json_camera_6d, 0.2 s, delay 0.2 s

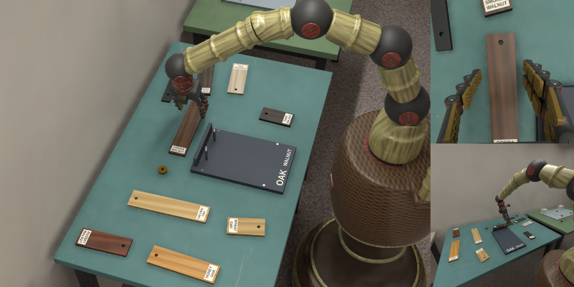R -78 -118 1989, 10 37 92, 96 22 -19, 70. Base. Camera 1487, -1 -65 -76
{"arm": {"position": [-0.078, -0.118, 1.989], "rotation": [0.274, -0.903, 0.331, 0.957, 0.221, -0.190], "gripper": 0.070}, "base": [0.000, 0.000, 0.000]}

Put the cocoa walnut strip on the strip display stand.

{"arm": {"position": [-0.078, -0.099, 2.015], "rotation": [0.266, -0.903, 0.338, 0.959, 0.212, -0.189], "gripper": 0.030}, "base": [0.000, 0.000, 0.000]}
